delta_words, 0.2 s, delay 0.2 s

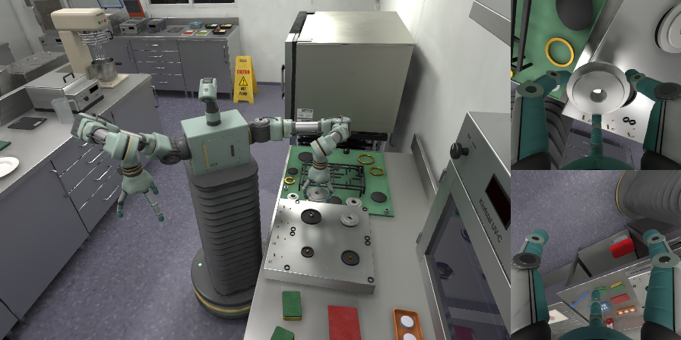R -402 728 789, 0 100 0, 94 0 35, 142, tips 0 -82 147, 71 41 147, -71 41 147. L 227 936 1066, 0 100 1, 75 1 -66, 87, tips 0 55 147, 43 -23 147, -45 -24 147. Base. Camera 1080, -3 60 80, 100 5 0

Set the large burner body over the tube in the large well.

R left 1 tipaway 0 L left 32 down 10 near 66 tipaway 0 close 15t500488499i486507498m517511497 B500500500
